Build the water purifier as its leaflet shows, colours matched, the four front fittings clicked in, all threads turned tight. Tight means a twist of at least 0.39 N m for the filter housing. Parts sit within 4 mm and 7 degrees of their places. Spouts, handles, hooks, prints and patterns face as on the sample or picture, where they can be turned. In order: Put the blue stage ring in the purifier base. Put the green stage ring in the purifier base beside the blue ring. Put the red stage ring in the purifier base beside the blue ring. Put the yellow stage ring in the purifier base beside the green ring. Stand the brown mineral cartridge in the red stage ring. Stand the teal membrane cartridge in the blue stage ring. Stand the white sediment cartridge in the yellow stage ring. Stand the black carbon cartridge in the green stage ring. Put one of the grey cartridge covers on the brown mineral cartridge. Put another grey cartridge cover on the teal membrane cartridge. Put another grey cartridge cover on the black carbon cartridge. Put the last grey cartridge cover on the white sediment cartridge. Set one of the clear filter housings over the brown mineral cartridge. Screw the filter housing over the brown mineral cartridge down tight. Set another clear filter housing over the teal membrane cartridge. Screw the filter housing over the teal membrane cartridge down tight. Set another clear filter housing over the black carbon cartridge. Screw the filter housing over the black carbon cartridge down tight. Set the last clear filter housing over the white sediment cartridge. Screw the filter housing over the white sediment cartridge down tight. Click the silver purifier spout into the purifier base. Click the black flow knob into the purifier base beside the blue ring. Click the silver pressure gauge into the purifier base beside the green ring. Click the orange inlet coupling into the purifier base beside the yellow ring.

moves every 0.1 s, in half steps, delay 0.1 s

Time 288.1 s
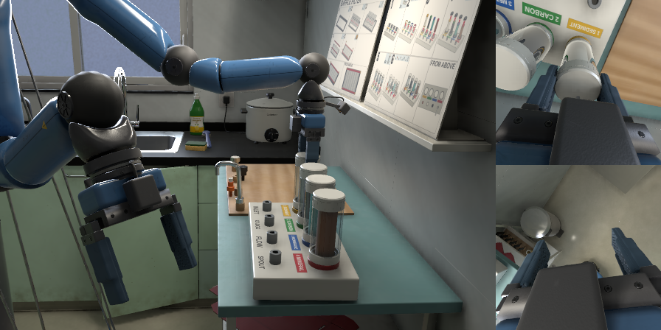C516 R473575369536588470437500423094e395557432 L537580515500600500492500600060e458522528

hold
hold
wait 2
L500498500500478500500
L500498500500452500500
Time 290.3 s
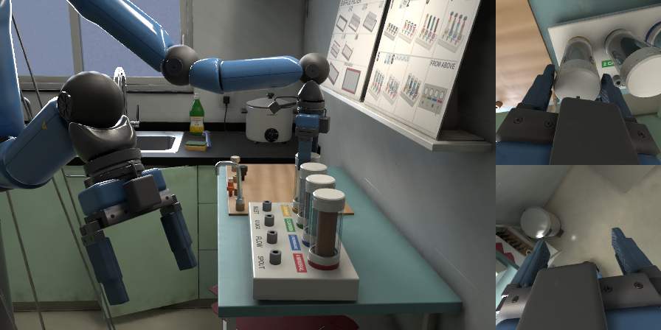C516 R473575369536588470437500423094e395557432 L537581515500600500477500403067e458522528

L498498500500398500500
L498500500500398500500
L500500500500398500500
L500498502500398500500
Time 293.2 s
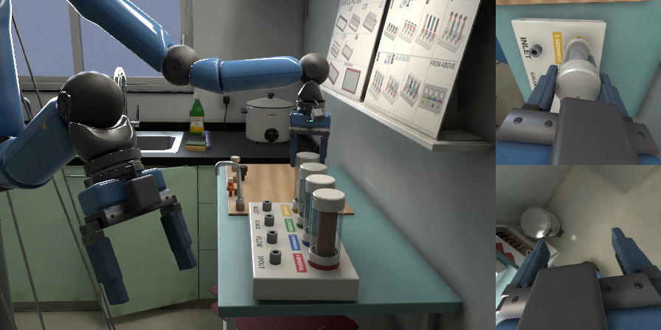C516 R473575369536588470437500423094e395557432 L537581515500600500598500479060e458522528

L498500500500538500500
L498500500500534500500
L498500500500534500500
L498500500500540500500
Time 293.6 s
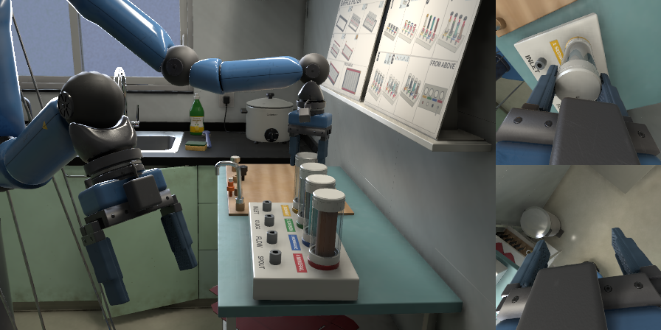C516 R473575369536588470437500423094e395557432 L537581515500600500587500451060e458522528

L498500500500564500500
L498500500500586500500
L498500500500574500500
L498500500500550500500
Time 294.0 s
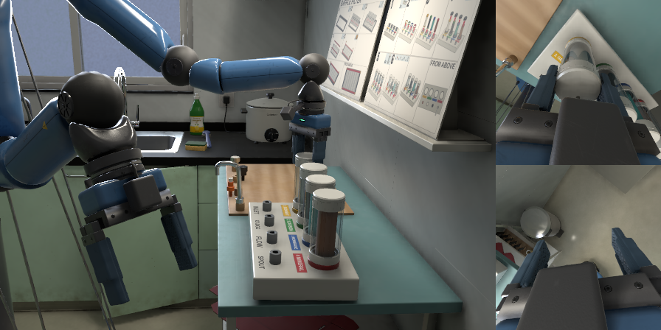C516 R473575369536588470437500423094e395557432 L537581515500600500552500414060e458522528

L498500500500536500500
L498500500500534500500
L498500500500534500500
L498500500500540500500
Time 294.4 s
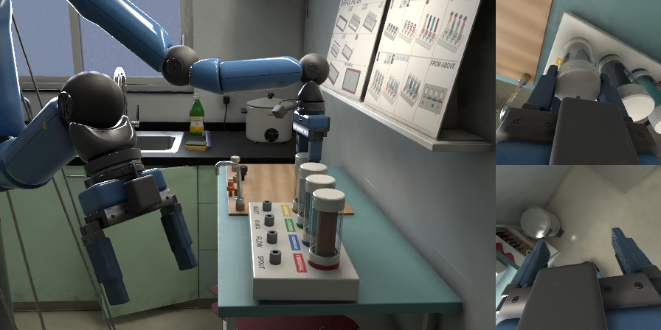C516 R473575369536588470437500423094e395557432 L537581515500600500525500403060e458522528

L498500500500566500500
L498500500500592500500
L498500500500602500500
L498500500500604500500
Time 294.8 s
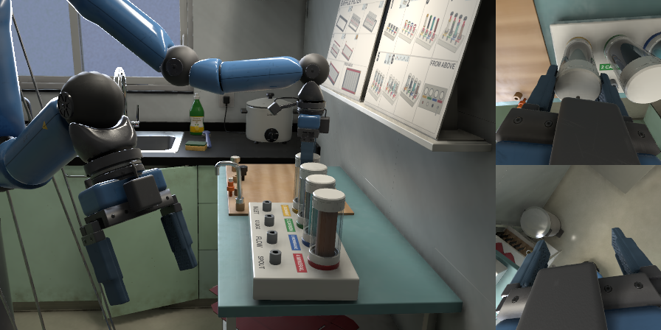C516 R473575369536588470437500423094e395557432 L537581515500600500469500405060e458522528

L498500500500606500500
L498500500500602500500
L498500500502584500500
L498500500502562500500
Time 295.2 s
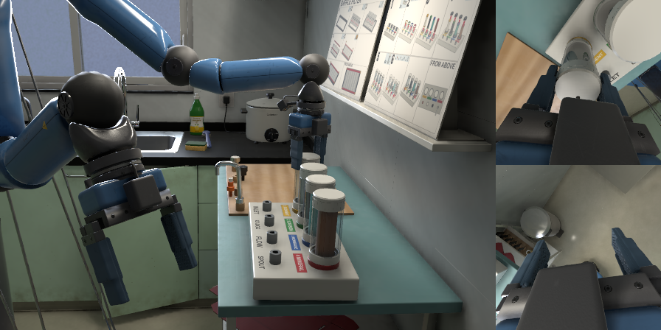C516 R473575369536588470437500423094e395557432 L537581515500600500411500454060e458522528

L498500500502542500500
L500500500502528500500
L500500500500524500500
L500500500500524500500
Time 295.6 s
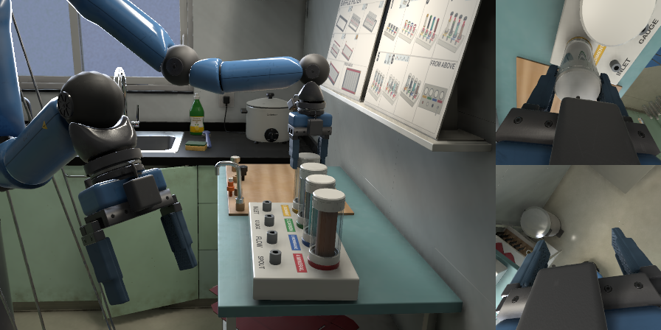C516 R473575369536588470437500423094e395557432 L537581515500600500402500482060e458522528

L500500500500524500500
L500500500500524500500
L500500500500494500500
hold
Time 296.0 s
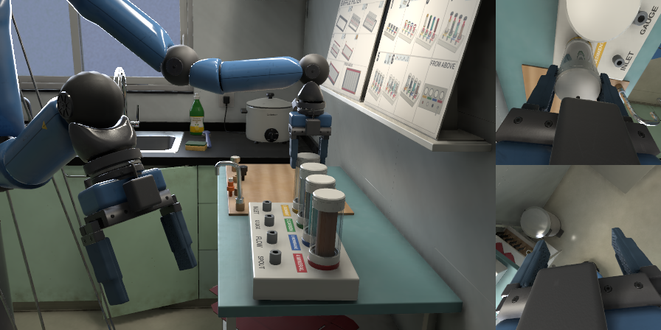C516 R473575369536588470437500423094e395557432 L537581515500600500400500494060e458522528

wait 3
L500500500500500500500
L500500500500506500500
L500500500500508500500
hold
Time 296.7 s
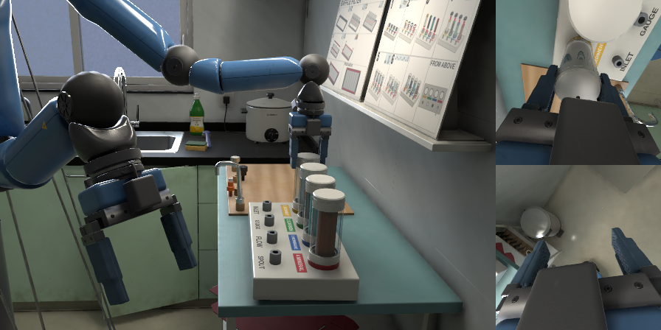C516 R473575369536588470437500423094e395557432 L537581515500600500400500492060e458522528

hold
L500500500500500500500
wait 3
L500500500500500500510
L500500500500500500507
hold
hold
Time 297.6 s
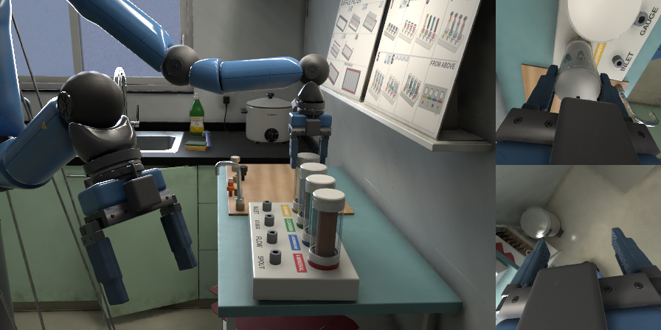C516 R473575369536588470437500423094e395557432 L537581515500600499400500493063e458522528

L500498500500498500500
L500498500500490500500
L500496500500470500500
L500496500500444500500
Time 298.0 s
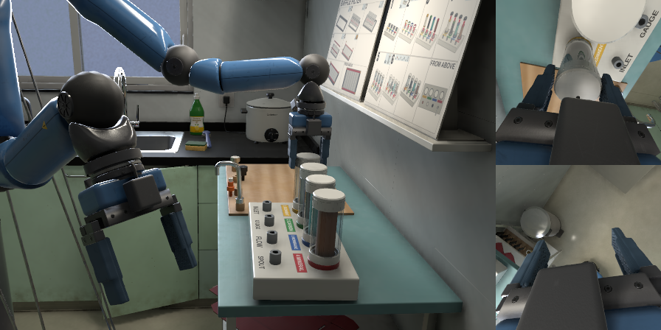C516 R473575369536588470437500423094e395557432 L537581515500600499401500487067e458522528

L500496500500422500500
L500498500500426500500
L500498500500444500500
L498498500500468500500
